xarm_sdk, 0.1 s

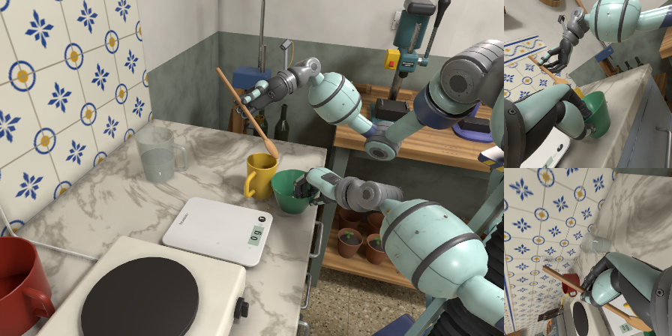R 406 -543 245, 82 57 6, 47 -61 -64, 3, tips 15 37 124, 21 55 125, 4 56 125, -12 56 122. L 315 -354 58, 3 -42 -91, -8 91 -42, 0, tips 16 -37 124, 21 -51 125, 4 -51 126, -13 -57 121. Camera 768 108 567, -43 -70 -56, -87 49 5
right.set_servo_cartesian([406.5, -543.3, 245.2, -84.4, -49.9, -59.8])
right.set_gripper_position(30)
right.move_thumb(15.1, 37.3, 124.4)
right.move_index(21.4, 55.3, 125.3)
right.move_middle(3.6, 56.0, 125.0)
right.move_ring(-12.4, 55.7, 121.9)
left.set_servo_cartesian([314.6, -354.1, 57.9, -155.3, -0.3, -175.3])
left.set_gripper_position(0)
left.move_thumb(15.6, -36.8, 124.0)
left.move_index(21.4, -50.6, 125.5)
left.move_middle(4.5, -51.0, 125.5)
left.move_ring(-12.7, -57.4, 120.7)

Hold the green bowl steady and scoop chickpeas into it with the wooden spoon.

right.set_servo_cartesian([417.4, -543.6, 251.6, -83.6, -52.8, -51.9])
right.set_gripper_position(0)
right.move_thumb(17.0, 52.7, 118.8)
right.move_index(20.1, 46.1, 121.3)
right.move_middle(4.2, 53.1, 123.7)
right.move_ring(-12.1, 53.2, 120.9)
left.set_servo_cartesian([314.7, -354.2, 57.9, -155.3, -0.4, -175.3])
left.move_thumb(15.7, -45.2, 121.2)
left.move_index(20.7, -46.3, 124.3)
left.move_middle(4.6, -49.3, 124.3)
left.move_ring(-12.6, -56.2, 120.2)
